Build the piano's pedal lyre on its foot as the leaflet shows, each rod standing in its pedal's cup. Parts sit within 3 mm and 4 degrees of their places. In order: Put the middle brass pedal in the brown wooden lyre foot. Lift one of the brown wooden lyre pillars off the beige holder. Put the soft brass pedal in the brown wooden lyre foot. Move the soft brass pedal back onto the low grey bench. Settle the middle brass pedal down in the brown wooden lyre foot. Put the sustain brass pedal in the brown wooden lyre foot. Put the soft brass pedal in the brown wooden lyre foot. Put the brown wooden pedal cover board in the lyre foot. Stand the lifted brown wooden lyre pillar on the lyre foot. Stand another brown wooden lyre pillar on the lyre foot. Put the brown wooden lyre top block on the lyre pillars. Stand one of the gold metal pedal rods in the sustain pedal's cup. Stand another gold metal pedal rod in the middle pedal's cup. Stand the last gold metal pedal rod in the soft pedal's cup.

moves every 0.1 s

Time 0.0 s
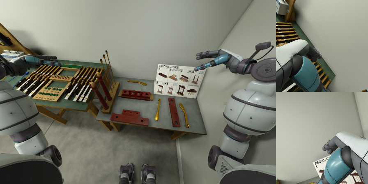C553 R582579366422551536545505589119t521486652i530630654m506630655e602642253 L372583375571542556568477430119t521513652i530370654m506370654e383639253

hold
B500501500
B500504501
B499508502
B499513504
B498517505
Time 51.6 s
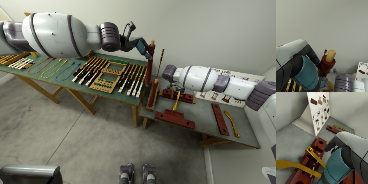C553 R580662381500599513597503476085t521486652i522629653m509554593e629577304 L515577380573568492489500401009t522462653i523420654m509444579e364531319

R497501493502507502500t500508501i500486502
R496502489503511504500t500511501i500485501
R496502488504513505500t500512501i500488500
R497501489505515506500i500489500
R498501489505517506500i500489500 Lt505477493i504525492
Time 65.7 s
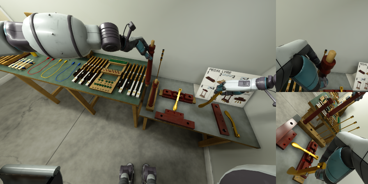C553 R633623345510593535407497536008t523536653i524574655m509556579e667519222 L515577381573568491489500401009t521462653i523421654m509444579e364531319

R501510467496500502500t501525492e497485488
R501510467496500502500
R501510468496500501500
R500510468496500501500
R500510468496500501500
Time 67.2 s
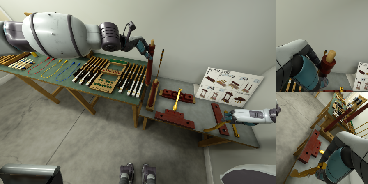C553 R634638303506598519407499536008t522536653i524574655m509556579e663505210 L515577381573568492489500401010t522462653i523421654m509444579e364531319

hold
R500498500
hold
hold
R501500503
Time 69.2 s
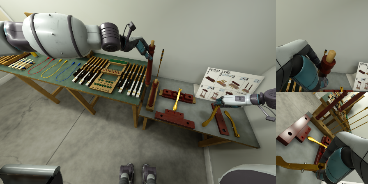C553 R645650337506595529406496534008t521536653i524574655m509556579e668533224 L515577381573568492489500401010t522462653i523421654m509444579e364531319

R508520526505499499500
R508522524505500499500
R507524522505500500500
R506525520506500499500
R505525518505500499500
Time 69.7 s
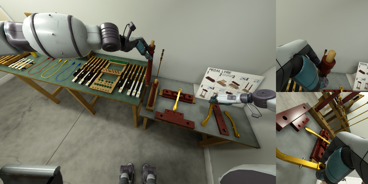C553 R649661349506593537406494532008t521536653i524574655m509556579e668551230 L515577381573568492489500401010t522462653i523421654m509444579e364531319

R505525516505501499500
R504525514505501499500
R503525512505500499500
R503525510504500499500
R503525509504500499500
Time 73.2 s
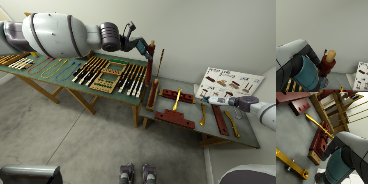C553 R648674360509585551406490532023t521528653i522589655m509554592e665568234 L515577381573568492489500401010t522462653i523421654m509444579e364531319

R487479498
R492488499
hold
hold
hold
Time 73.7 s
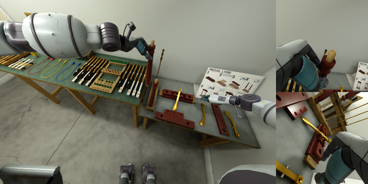C553 R645670359509585551406490532023t521528653i522589655m509555593e666563233 L515577380573568492489500401010t522462653i523421654m509444579e364531319

hold
Rt500496501i499506501
Rt500483503i499516502
Rt500471501i499530500
Rt501468499i500531498
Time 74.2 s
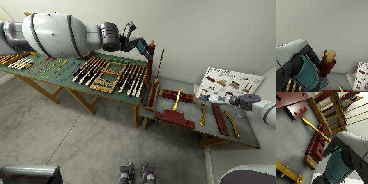C553 R645670359508585551406490532056t521507655i521611656m509555593e666563233 L515577381573568492489500401010t522462653i523421654m509444579e364531319

Rt501475497i501522497
Rt501485497i501512497
Rt500494498
Ri500503499
hold
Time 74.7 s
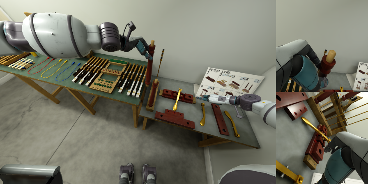C553 R645670359508585551406490532083t522487652i522626654m509555593e666563233 L515577381573568492489500401010t522462653i523421654m509444579e364531319

R499500500t500505501i500498501
R491500502t500509501i500493501
R481501504501501499500t500512501i500489501
R470501509504502498500t500511500i500490500
R461500513506502497500t500511500i500491500
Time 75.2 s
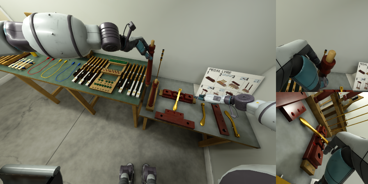C553 R636670362511583554406491534064t522501653i522616654m509555593e665564233 L515577381573568492489500401010t522462653i523421654m509444579e364531319

R453499514509503496500t500511500i500491500
R450498513511505495500t500510499i500490500
R457498507509504496500t500510494i500489494
R467497503507503497500t502511487i501489489
R473498501505502498500t502511482i502490484
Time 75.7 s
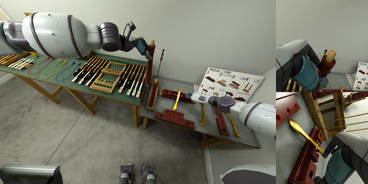C553 R616669367521574564408492539037t523518644i523598646m509555593e665567237 L515577381573568492489500401010t522462653i523421654m509444579e365531319

R470498501505502498500t501506487i502491486
R461497500506503498500t501506492i502491491
R453499498506503497500t500507497i501491497
R453506497505503497500t500505499i500497500
R461511499505503497500t500505499i500497500
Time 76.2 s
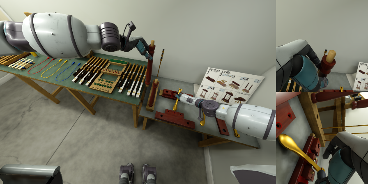C553 R597669367527567570410492542022t524528633i525586635m509555593e663567246 L515577381573568492489500401010t522462653i523421654m509444579e365531319

R476515501504502499500t500500501
R490515502t501500499i501493498m500500498
R498510501501500500500t500499500i500499500m500499500
Rt500503499
Ri500499500m499500500
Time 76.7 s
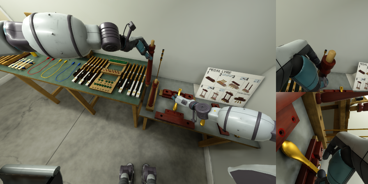C553 R590675368529564572410492543018t524530633i525584635m509554593e660574249 L515577380573568492489500401010t522462653i523421654m509444579e364531319

Rt500507498i501494498m500500496
R500501500t500501500i500501500m500501500
R500506502t500500501i500502501m500500501
R500512503
R501516504500501499500m500500501
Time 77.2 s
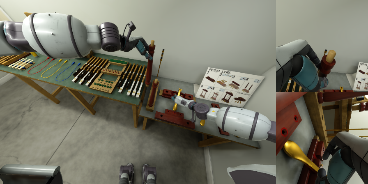C553 R590677369529564572410492543016t524533633i526583635m508554592e660576250 L515577381573568492489500401010t522462653i523421654m509444579e364531319

R502518504
R501518504
R501516503
R501512503
R500509502
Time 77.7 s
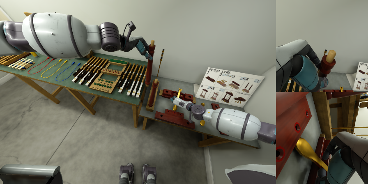C553 R591686371530563571411492544016t524532633i526583635m509555593e657583251 L515577380573568492489500401010t522462653i523421654m509444579e364531319

R501505501
hold
hold
hold
Rt500504500i500496500
Rt500505500i500495500
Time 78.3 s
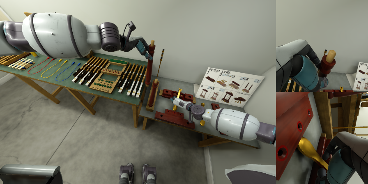C553 R591687371530563571411492544015t524533633i526583635m509555593e656584251 L515577381573568492489500401010t522462653i523421654m509444579e364531319

Ri500495500
Rt500503500i501495500
Ri501495500
Rt500502500i501495500
Rt500502500i501495500
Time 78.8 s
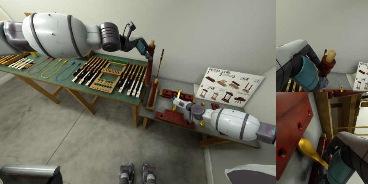C553 R591687371530563571411492544005t524539634i527574636m509555593e656584251 L515577381573568492489500401010t522462653i523421654m509444579e364531319

Rt500503500i499500500
Rt500504500i500501500
R500500500t500502498i500496498
Rt501507496i502490495m500500497
Rt502512493i503485492m500499496
Rt502514493i503485492
Rm500500496
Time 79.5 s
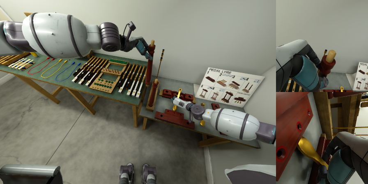C553 R591687371530563571411492544001t525541632i527572635m509554589e657584251 L515577381573568492489500401010t522462653i523421654m509444579e365531319

Rm500500496
Ri503485492m500500496
Rm500500496
R501498500
R501495500502500500500t501513495m500500496
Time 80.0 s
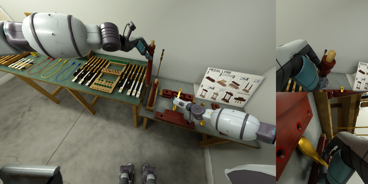C553 R591687371530563571411492544001t525542632i529572635m509554584e657583251 L515577381573568492489500401010t522462653i523421654m509444579e365531319

R500492500503500499500
R500489500504500498500m500501497
R500487500504500498500 Lt505477493
R499487499
R499487500500499500500
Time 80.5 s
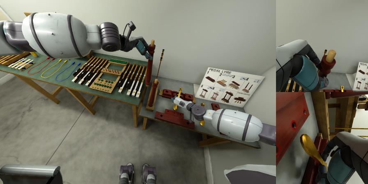C553 R591681371531559575410492544002t525541633i530572636m509555580e657582249 L515577380573568492489500401010t522463653i523421654m509444579e364531319

R501488503497498502500
R502489506493497503500
R504491509490497504500
R505491512489497504500
R504493511490496504500
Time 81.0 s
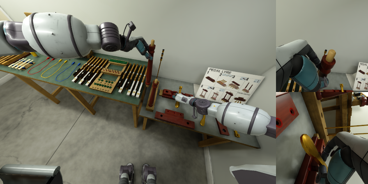C553 R592677374525568569409492541002t525541633i530572636m509555580e659574254 L515577381573568492489500401010t523463653i523421654m509444579e364531319

R503494510491497504500
R502496506490497503500
R503496504491498502500
R502499502493499502500
R502504499494499501500
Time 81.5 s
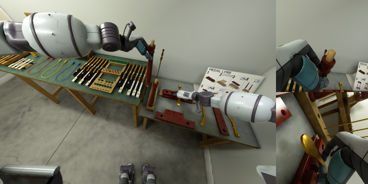C553 R594676377518579558407493537002t525541633i530572636m509555580e659563264 L515577380573568492489500401010t523463653i523421654m509444579e364531318

R501505498
R500500500499500500500
hold
hold
R498502499501499502500 Lt502477493
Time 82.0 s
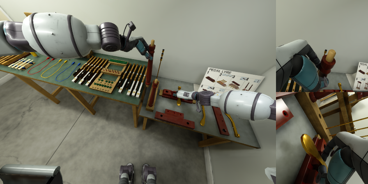C553 R594678377517581556407494537002t525541633i530572636m509555580e658562266 L515577380573568492489500401010t523463653i523421654m509444579e364531319

R499506499503499503500
R500510499503499503500
R501509500504499502500
R500509500
R501510498
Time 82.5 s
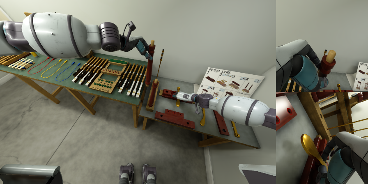C553 R593683377513579559407489535002t525541633i530572636m509555580e658573260 L515577380573568492489500401010t522463653i523421654m509444579e364531319

R500508500
R500509499
R500508499499500500500t502513494i500485491m500501499
R500506499498500501500
R500504499498500501500
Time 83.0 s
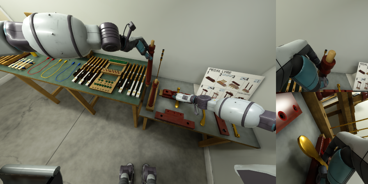C553 R593687377513580559407489535002t524541633i527572636m509556579e656577260 L515577380573568492489500401010t522463653i523421654m509444579e364531319

R500504499498500501500
R500504500498500500500
R500503500498500500500
R501503500498500500500
hold
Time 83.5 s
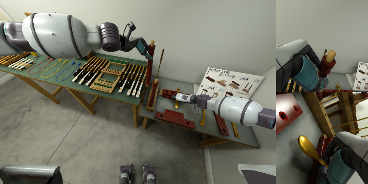C553 R594689377512582556407489535003t524541632i527572636m509556579e656575263 L515577381573568492489500401010t522463653i523421654m509444579e365531319

hold
hold
Rt502510496i502489493
Rt501503499i501496498
R502501499t500499500i500501500
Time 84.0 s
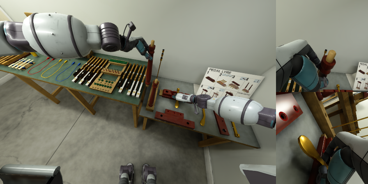C553 R594689377512582556407490535003t524541632i527572636m509556579e656575263 L515577381573568492489500401010t522463653i523421654m509444579e365531319

hold
R502500499t500498500i500501500
R501499500
R501497500t500497500i499502500
R501495500t500493501i499508499m500499504
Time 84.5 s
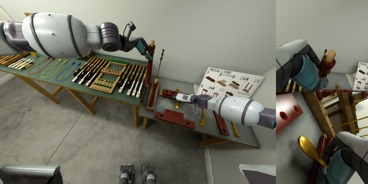C553 R594688377512582556407489535006t524539632i527575636m509556579e656574263 L515577380573568492489500401010t522463653i523421654m509444579e364531319

R501492500t500492501i498512499m500498508
R500489499t500495501i499509499m500498509
R503484499500495500500t500499500i499503500m500499509
R506481496500490500500i500499500m500500506
R513481494500485500500m500501504
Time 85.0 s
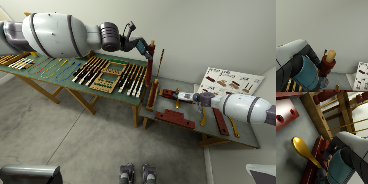C553 R595681376508582557405489529016t524532633i525585635m509554591e659568262 L515577380573568492489500401010t522463653i523421654m509444579e365531319

R518486490500482499500
R523490488500481499500m500500501
R524495487500480499500m500500501
R525498487500480499500
R526500487500480499500
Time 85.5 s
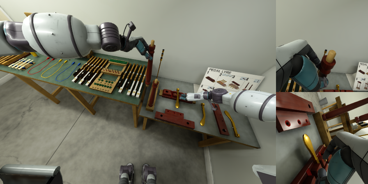C553 R604677371492582557400491499016t524533633i525584635m509554593e661563260 L515577381573568492489500401010t522463653i523421654m509444579e364531319

R526501487500480499500
R526502487499480499500
R526502487499480499500
R527503487500480498500
R527503487500480498500
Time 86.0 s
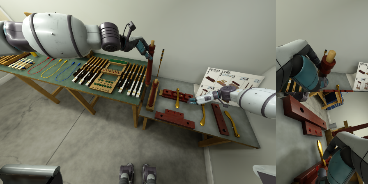C553 R618677363472582551408493461016t524533633i525584635m509554593e660564262 L515577381573568492489500401010t522463653i523421654m509444579e364531319

R526503487500480498500
R526503488499480499500
R526503488499480499500
R525503489500480498500
R526503488500480498500
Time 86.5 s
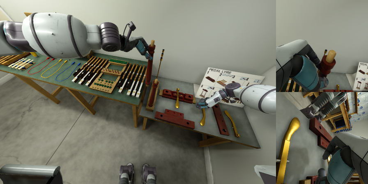C553 R631678355458582538428495431016t524533633i525584635m509554593e656567269 L515577380573568492489500401010t522463653i523421654m509444579e364531319

R525503488499480498500
R525503488499480498500
R525503489500480498500
R526502489500480498500
R525501489500480498500
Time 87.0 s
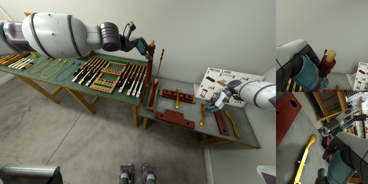C553 R644680348449583522456497410016t524533633i525584635m509554593e652570277 L515577380573568492489500401010t522463653i523421654m509444579e364531319

R525501489500480498500e490501518
R524501489499479498500e490500517
R524500489499479498500e492501515
R524501488499480498500e493501511
R525500489500480498500
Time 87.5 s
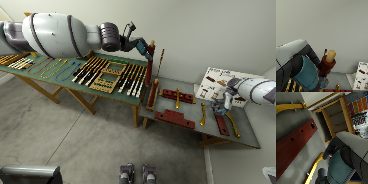C553 R656679341447584503491497400016t524533633i525584635m509554593e648570284 L515577380573568492489500401010t522463653i523421654m509444579e365531318

R525499489500480499500
R524500488500480499500
R524499489500480498500
R524498490500480498500
R524498489500479498500
